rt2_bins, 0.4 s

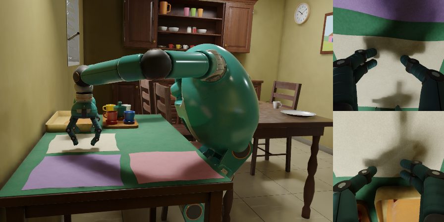R 569 108 814, 0 -2 -100, 100 9 0, 43, tips 0 -31 146, 12 29 147, -12 29 146. L 546 289 811, 0 1 -100, 100 9 0, 43, tips 0 31 145, 12 -29 146, -12 -29 146. Base. Camera 404 1293 1105, -15 -97 -17, -99 15 4

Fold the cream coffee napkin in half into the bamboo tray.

0 128 128 120 129 128 129 168 128 128 128 128 128 128 128 128 128 128 128 120 128 128 128 168 128 128 128 128 128 128 128 128 128 128 128 128
